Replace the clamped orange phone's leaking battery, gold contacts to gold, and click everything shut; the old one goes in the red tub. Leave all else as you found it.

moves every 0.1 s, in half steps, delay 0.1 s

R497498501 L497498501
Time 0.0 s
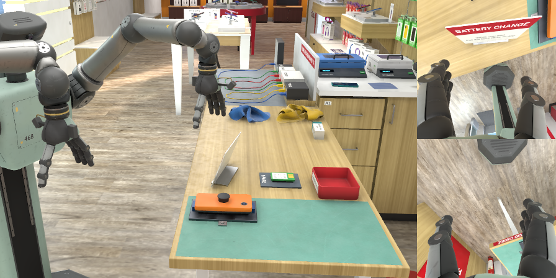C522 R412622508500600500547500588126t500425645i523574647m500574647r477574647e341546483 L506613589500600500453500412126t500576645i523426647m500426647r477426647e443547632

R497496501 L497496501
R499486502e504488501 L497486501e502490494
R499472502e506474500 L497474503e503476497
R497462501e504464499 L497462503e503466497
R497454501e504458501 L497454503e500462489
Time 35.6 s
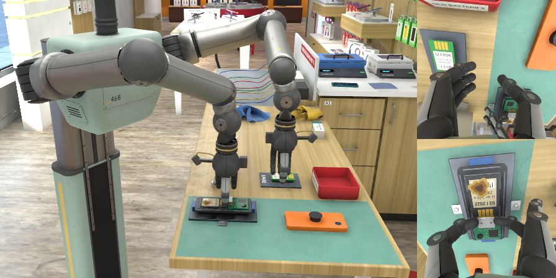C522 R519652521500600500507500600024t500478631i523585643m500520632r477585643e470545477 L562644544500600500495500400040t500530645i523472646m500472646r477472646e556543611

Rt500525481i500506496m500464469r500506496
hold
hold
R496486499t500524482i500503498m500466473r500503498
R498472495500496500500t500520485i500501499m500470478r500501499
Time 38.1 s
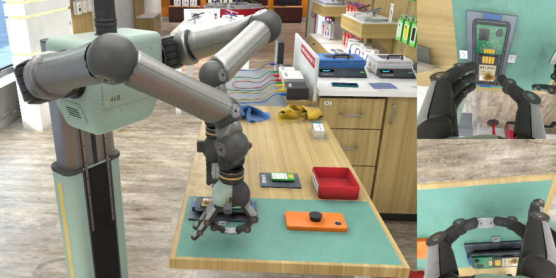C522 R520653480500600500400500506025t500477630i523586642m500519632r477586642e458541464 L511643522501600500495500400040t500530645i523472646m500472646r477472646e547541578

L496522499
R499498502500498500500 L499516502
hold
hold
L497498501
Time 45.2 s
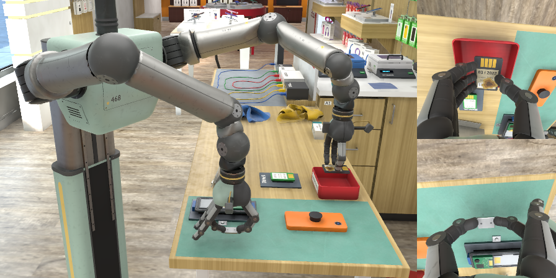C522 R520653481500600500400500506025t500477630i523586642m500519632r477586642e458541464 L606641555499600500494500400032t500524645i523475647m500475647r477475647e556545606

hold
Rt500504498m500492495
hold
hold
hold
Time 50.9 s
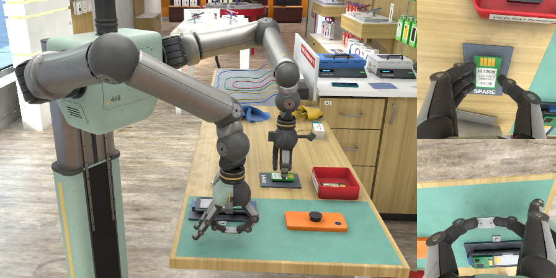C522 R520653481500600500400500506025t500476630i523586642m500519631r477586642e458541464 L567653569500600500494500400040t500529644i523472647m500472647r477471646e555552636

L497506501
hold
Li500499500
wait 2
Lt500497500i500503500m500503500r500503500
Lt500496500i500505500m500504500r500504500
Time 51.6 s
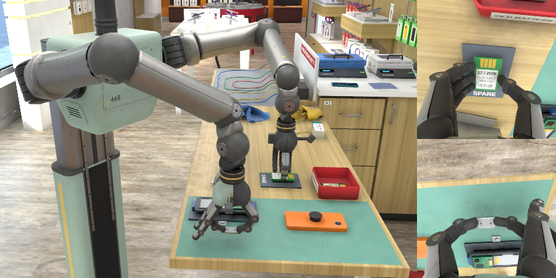C522 R520653481500600500400500506025t500476630i523586642m500519631r477586642e458541464 L567654570500600500494500400039t500529644i523472646m500472646r477472646e556552635

Lm500504500r500504500
L496500499t500496500i500505500m500504500r500505500
Lt500496500i500505500m500505500
Lt500501500i500505500r500505500
Lt500499500i500501500m500499500r500500501
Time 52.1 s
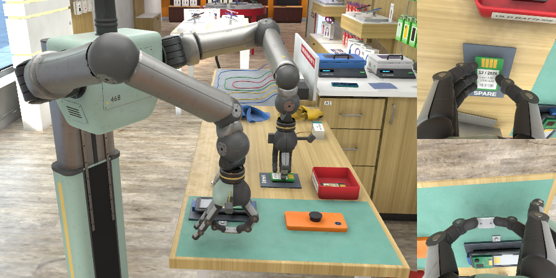C522 R520653481500600500400500506025t500476630i523586642m500519631r477586642e458541464 L567654570500600500494500400032t500526645i523476647m500476647r477476647e556552635

Lt500492498i500504499m500504499r500504499
Lt500484495i500508498m500508498r500508498
Lt500478492i500511497m500511497r500511497
L496500499
L496498499
L496494499
L496490499
L495478496
L490466488
L477462468e502476471
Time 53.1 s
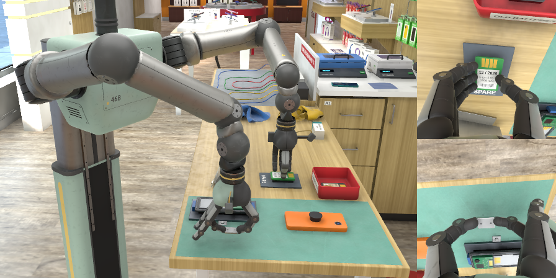C522 R520653481500600500400500506025t500476630i523586642m500519631r477586642e458541464 L567651569500600500494500400032t500526645i523476647m500476647r477476647e555551635

L463464444
L451470425
L444478414
L439482414
L434482419e498484412
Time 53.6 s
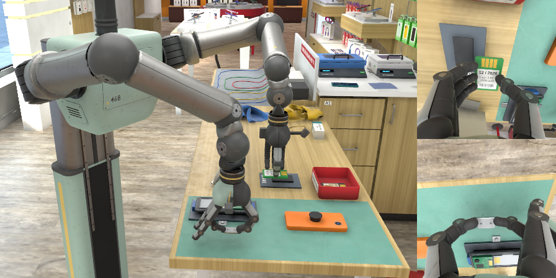C522 R520653481500600500400500506025t500476630i523586642m500519631r477586642e458541464 L556644551500600500494500400032t500526645i523476647m500476647r477476647e557545617

L425482424499500502500e493486413
L418482432e489488418
L411482440e485486422
L408482450e476470425
L405486457e471472426
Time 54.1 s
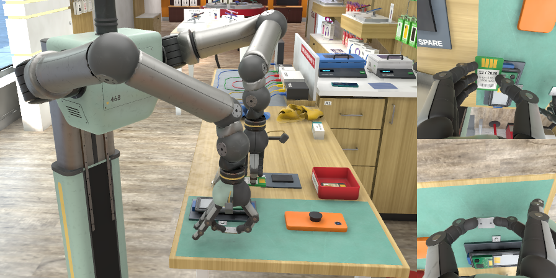C522 R520653481500600500400500506025t500476630i523586642m500519631r477586642e458541464 L534639531500600500494500400032t500526645i523476647m500476647r477476647e553539595

L402494460e473488427
L412510468
L432528476
L457538484
L481536495
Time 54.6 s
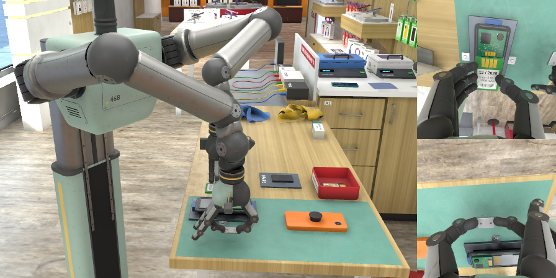C522 R520653481500600500400500506025t500476630i523586642m500519631r477586642e458541464 L512642522500600500494500400032t500526645i523476647m500476647r477476647e547541578

Rt500505497 L496528501
L499518502
L499510502
hold
hold
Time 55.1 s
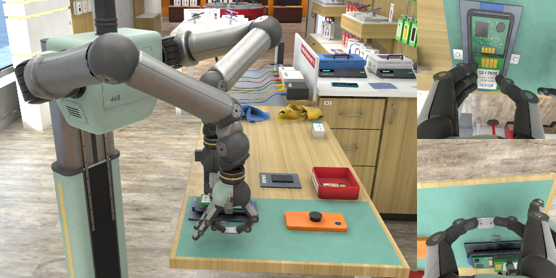C522 R520653481500600500400500506025t500477630i523586642m500520631r477586642e458541464 L511648522500600500494500400032t500526645i523476647m500476647r477476647e547544576

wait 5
L497498501
L497500503
L498504506501500498500
L498506506501500496500
L499506504
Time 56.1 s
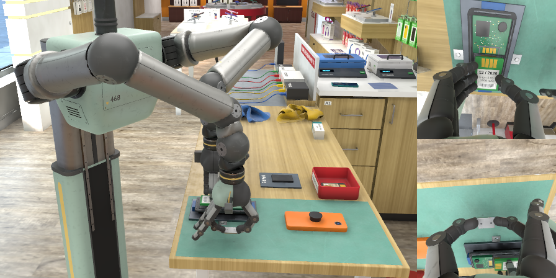C522 R520653481500600500400500506025t500477630i523586642m500520631r477586642e458541464 L511650522501600501494501400032t500526645i523476647m500476647r477476647e547545576

L499506504
L499506502
L499506502
L497506501
L497506501
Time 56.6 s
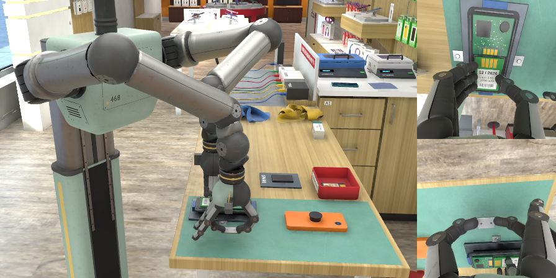C522 R520653481500600500400500506025t500477630i523586642m500520631r477586642e458541464 L511651522501600500494501400032t500526645i523476647m500476647r477476647e547546575

L497510501
L497512501
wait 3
L497506503
L497502503
L497500501
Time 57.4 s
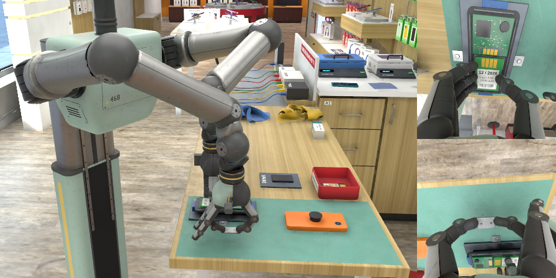C522 R520653481500600500400500506025t500477630i523586642m500520631r477586642e458541464 L511651522501600501494501400032t500526645i523476647m500476647r477476647e547546575

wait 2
Lt500481493i500510497m500510497r500510497
Lt500490497i500504499m500504499r500504499
Lt500501500i500497500m500498500r500498500
Lt500505500i500495500m500495500r500495500
Lt500506500i500494500m500495500r500495500
L499500504t500506500r500495500
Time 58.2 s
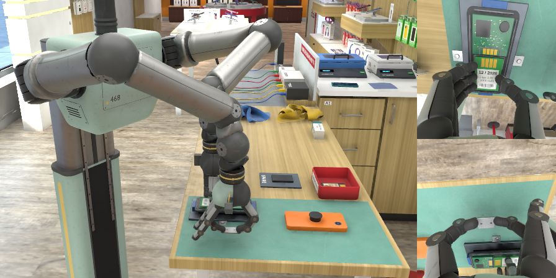C522 R520653481500600500400500506025t500477630i523586642m500520631r477586642e458541464 L511651522501600501494501400036t500527645i523473647m500473647r477473647e547546575

Lt500505500i500498500r500498500
hold
L498492499i500501500
L498482499
L505470504t500499500
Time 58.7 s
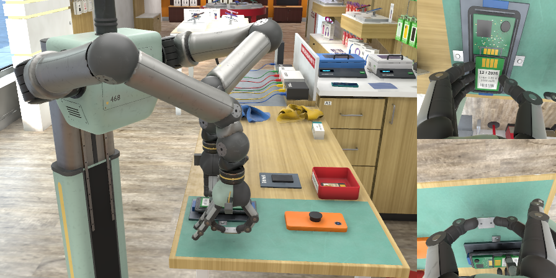C522 R520653481500600500400500506025t500477630i523586642m500520631r477586642e458541464 L511650522501600501494501400044t500532645i523471647m500471647r477470647e547545576

L515464512
R499492504500502500500 L535460521t500498500
R497482508 L557454531e514468560
R497472520500514500500 L575460540e518472574
R497464537500532500500 L586472546e520486580
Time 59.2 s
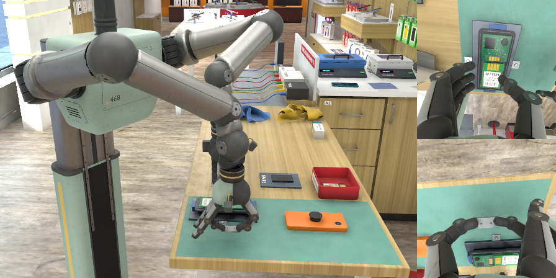C522 R520650482500600500400500508025t500477630i523586642m500520631r477586642e458539464 L521640528501600500494500400043t500531645i523471647m500471647r477470647e551538590

R498464548500548500500 L589494547e520502575
R497466550500558500500 L594516546500500500500e519516566
R497470550500562500500 L588524544e516520557
R497474550500562500500 L579518539500500500500e510514548
R494480553500562500500 L561508532
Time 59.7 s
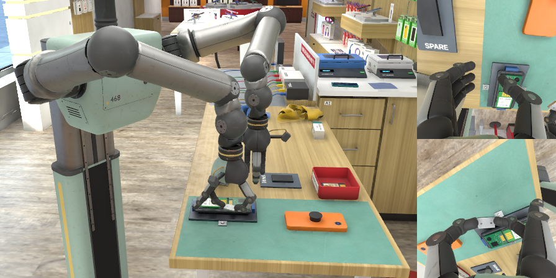C522 R520641495500600500416500555025t500477630i523586642m500520631r477586642e459538466 L546641540500600500494500400043t500531645i523471647m500471647r477470647e555540608

R495486556500564500500 L541500523
R495496556500564500500 L521496512
R495504556500562500500 L508496503
R496512554500562500500
R496518554500564500500e527514527
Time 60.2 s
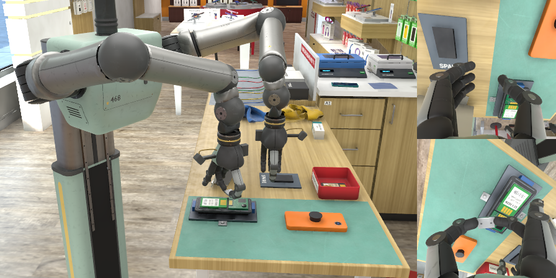C522 R519640510500600500462500593025t500477630i523586642m500520631r477586642e464544469 L554642545500600500494500400043t500531645i523471647m500471647r477470647e555541612

R495526549500558500500e525506530
R495538545500548500500e525520526
R495542532500534500500
R495538513500516500500
R496524501
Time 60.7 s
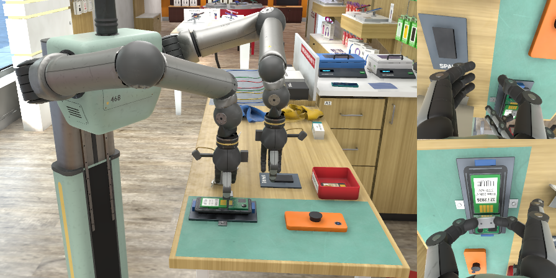C522 R519650521499600500506500600025t500477630i523586642m500520631r477586642e470549475 L554642545500600500494500400043t500531645i523471647m500471647r477470647e555541612

R496508499501500498500t500504498m500492496
hold
R497498501
hold
Lt500502501i500496501m500498501r500497501
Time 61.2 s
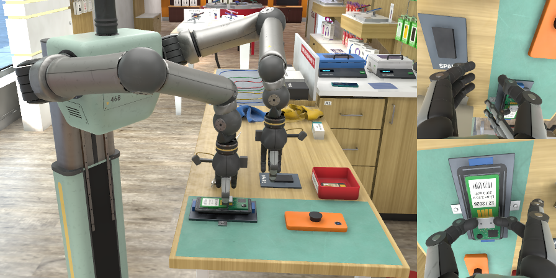C522 R519652521500600500506500600025t500477630i523586642m500519631r477586642e470550475 L554642544500600500494500400043t500531645i523471647m500471647r477470647e555541612

Lt500513504i500483502m500487503r500483502
Lt500525504i500458500m500471503r500458500
Lt500536501i500438487m500462500r500443491
Lt500533498i500445481m500468497r500451485
hold
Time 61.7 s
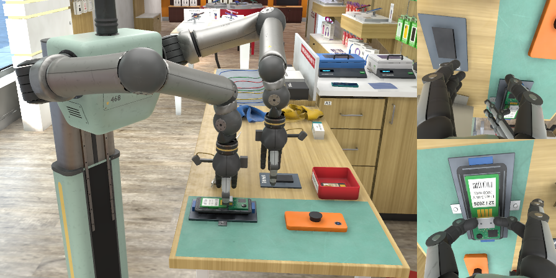C522 R519652521500600500506500600025t500477630i523586642m500519631r477586642e470550475 L554642544500600500494500400101t500557649i523420645m500439650r477422646e555541612

Lt500514496i500487490r500487491
Lr500492494
Lt500504498i500496496
R496500499t500509496i500507495m500487493r500507495 Lt500499499m500503499r500492493
R494502498500502500500t500514493m500479487 L496500501t500494500m500506500
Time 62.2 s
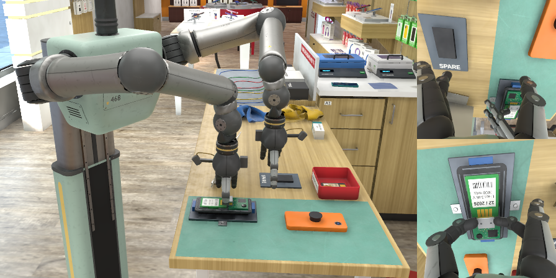C522 R519652521500600500506500600025t500477630i523586642m500519631r477586642e470550475 L554642544500600500494500400126t500575645i523401632m500427647r477402633e555541612

R494504498t500518491i500505496m500474483r500505496 Lt500491500i500497497m500509500
R496504499i500503498r500503498 L498500499t500489500m500510500
R498504499t500518490 Lt500490499m500511499
R498504499i500502498r500502498 Lt500492499m500510499
R496506499 Lt500494500m500510500
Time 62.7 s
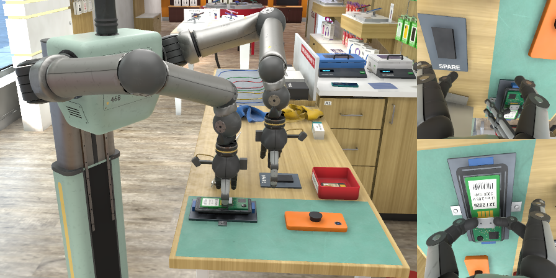C522 R519653521500600500507500600025t500477631i523587641m500519631r477587641e470551475 L554642544500600500494500400102t500561645i523401633m500442647r477400631e555541612

R496510499 Lt500494500m500510500
R496516499 Lt500494500m500511500
R496522501 Lt500492500m500512500
R496524501 Lt500491500m500512500
R496528499 Lt500491500m500512500
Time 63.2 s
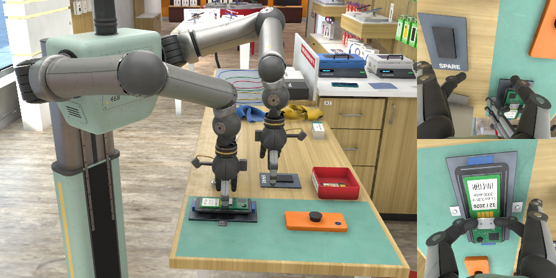C522 R519654521501600500507500600025t500476629i523584643m500520630r477584643e471552475 L554642544500600500494500400078t500553645i523402633m500458647r477400631e555541612

R496530499t500518491m500474486 Lt500491500m500505500
R496530501 Lt500491500m500505500
R496526501 Lt500491500m500504500
R496516499 Lt500491500
R496506499 Lt500490500
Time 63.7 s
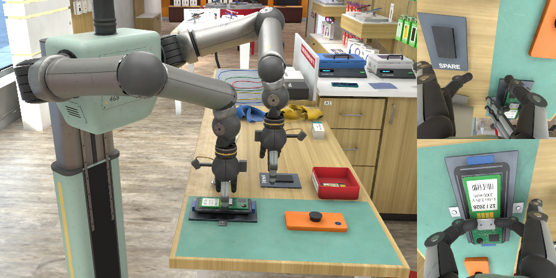C522 R519655521501600500507500600026t500476628i523584643m500520628r477584643e471552475 L554642544500600500494500400056t500541645i523402633m500467647r477399631e555541611

R496496499 Lt500494499i500497497m500510498r500499499
R496490501 Lt500499500i500496496m500501500r500498498
R496490501 Lt500498500
R496490501m500473483 Lt500498500i500498498m500496501r500497497
hold
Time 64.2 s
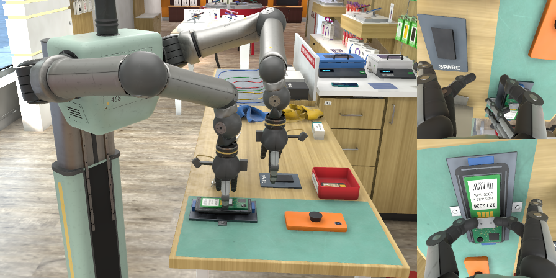C522 R519654521499600500507500600025t500477630i523584643m500520632r477584643e470551475 L555643544500600500494500400046t500534645i523402633m500471646r477400631e555541612

hold
L496498501i500497498r500496497
hold
L494498500i500496497r500498498
Li500495496
hold
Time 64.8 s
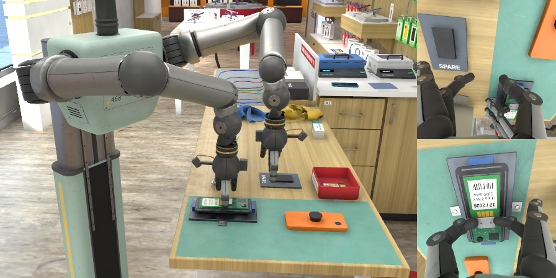C522 R519654521500600500507500600024t500477631i523584643m500519632r477584643e470551475 L554642544500600500494500400046t500533645i523400632m500470647r477397629e555541612

hold
Rt500509495i500502499m500485492r500502499
Rt500500501i500501500m500499500r500501500
Rt500499500m500501500
hold
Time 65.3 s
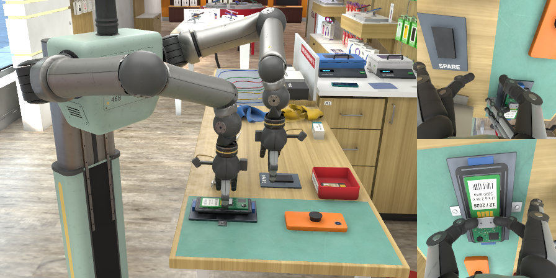C522 R519653521500600500507500600025t500477631i523584643m500519632r477584643e470551475 L554642544500600500494500400046t500533645i523397629m500470647r477398629e555541612

Rt500498500i500501499m500502500r500501499
Rt500496499i500509494m500505499r500509494
Rt500495499i500511493m500507499r500511493
Ri500511492m500505499r500511492
Rt500498499i500507494r500507494
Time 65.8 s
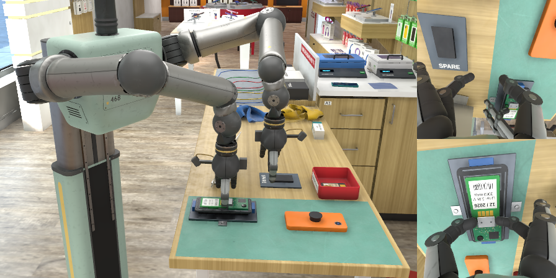C522 R519653521500600500507500600034t500473630i523593637m500525631r477593637e470551475 L554642544500600500494500400046t500533645i523397629m500470647r477398629e555541612

hold
Rt500500499
R498498499
R498492499 L500498494
R498480499 L508500484
R491466495 L519502464
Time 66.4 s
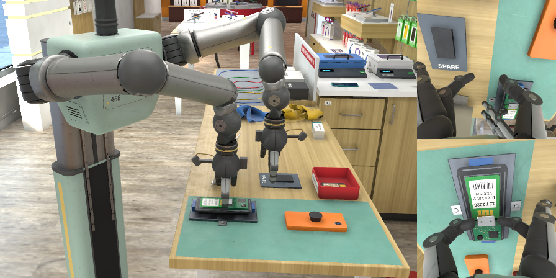C522 R519651521500600500507500600036t500472629i523594637m500526631r477594637e470550475 L555642543500600500494500400046t500533645i523397629m500470647r477398629e555541610

R477458487 L533500444
R456464474e468468470 L544498424
R435476457e454476451 L551496412
R418488445e440490436 L554494409
R408494442e431496433 L557492408
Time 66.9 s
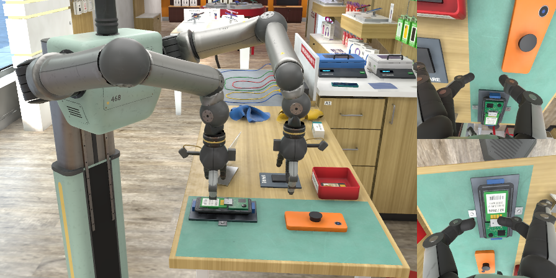C522 R506644512500600500507500600036t500472629i523594637m500526631r477594637e459543463 L568642522500600501494501400046t500533645i523397629m500470647r477398629e552543589

R406496443e424496434 L552498415
R406494443e418496439 L545508427
R413492445500498500500e417496447 L533518448
R421492453e422496457 L515526476
R438492465 L506528496
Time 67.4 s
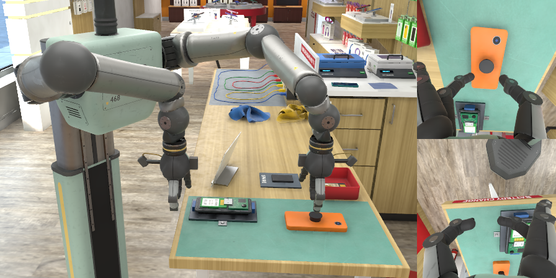C522 R482642497501600500506500600036t500472629i523594637m500526631r477594637e436542447 L578646505500600501494501400046t500533645i523397629m500470647r477398629e544550568

R458492476 L503520503
R477496487 L501512504
R491498497
hold
R499498502
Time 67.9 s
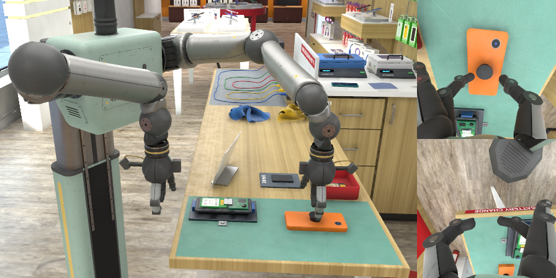C522 R475642493500600500506500600036t500472629i523594637m500526631r477594637e429542444 L579649505500600500494500400046t500533645i523397629m500470647r477398629e544553568

hold
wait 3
L501498504
hold
hold
hold
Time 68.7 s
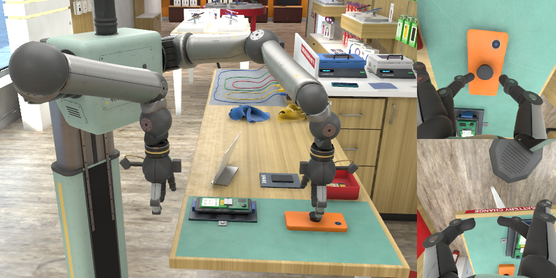C522 R475642493500600500506500600036t500472629i523594637m500526631r477594637e429542444 L579649505500600500494500400046t500533645i523397629m500470647r477398629e544552568

L498504506
L498510506500502500500
L498514506
L499516508
L499516508
L498516506
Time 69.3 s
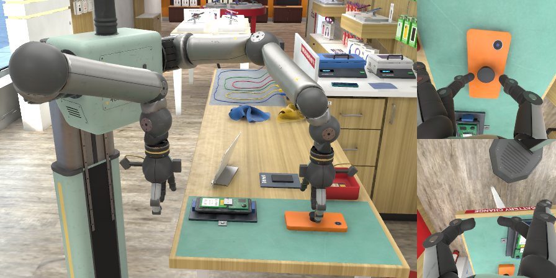C522 R475642493500600500506500600036t500472629i523594637m500526631r477594637e429542444 L580653506500600500493500400046t500533645i523397629m500470647r477398629e545555568

L499510504
L499506504
hold
hold
Lm500499500
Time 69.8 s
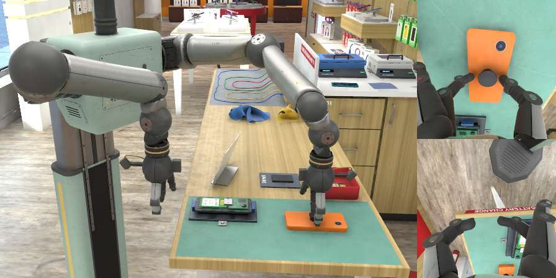C522 R475642493500600500506500600036t500472629i523594637m500526631r477594637e429542444 L580655507500600500494500400046t500533645i523397629m500470646r477398629e545556568

L499502502499502502500
hold
L497502503500500500500
hold
hold
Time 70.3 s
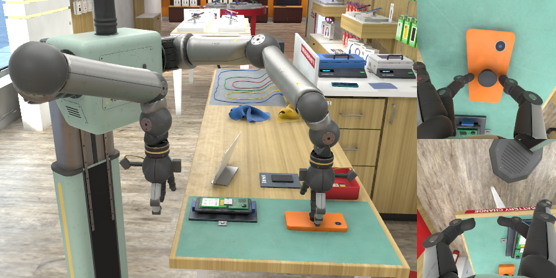C522 R475642493500600500506500600036t500472629i523594637m500526631r477594637e429542444 L580655506500600500493500400046t500533645i523397629m500469646r477398629e545556568

Lt500498500m500501501
Lt500495500m500504500
hold
Lt500495500m500505500
Lt500495500
Lt500495500m500505500
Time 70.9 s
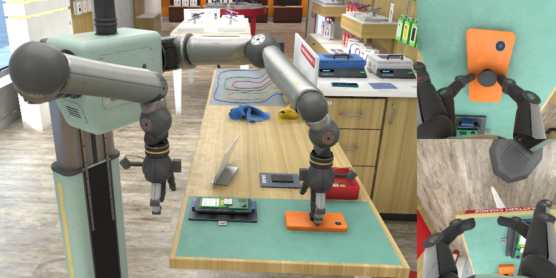C522 R475642493500600500506500600036t500472629i523594637m500526631r477594637e429542444 L580655506500600500493500400038t500528645i523397629m500472646r477398629e545556568

L499502504t500495500m500505500
Lt500499500
Lm500505500
Lt500491497i500501501m500512496r500501501
Lt500473489i500504503m500536483r500505504
Lt500459478i500506505m500551464r500506505
Lt500457474i500506505m500554457r500506505
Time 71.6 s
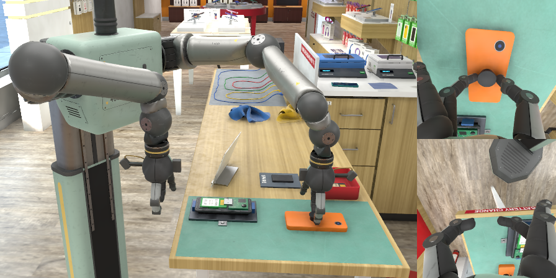C522 R475642493500600500506500600036t500472629i523594637m500526631r477594637e429542444 L580655506500600500493500400028t500524644i523400631m500479646r477400631e545556568

L499496504i500506505m500555457r500506505
L497492503t500460476i500506505r500506505
L497488503i500507505r500507505
L497484503i500507505r500507504
L490476505
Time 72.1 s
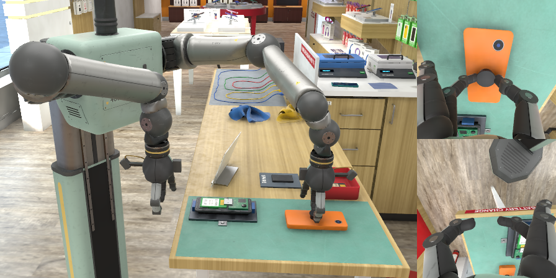C522 R476642493500600500506500600036t500472629i523594637m500526631r477594637e429542444 L580654507500600500493500400026t500522643i523409638m500478645r477409639e545555569

L478468507i500504502r500505503
L455462513i500501500r500507504
L434456519i500501500
L417454523i500504502r500504502
L408454526
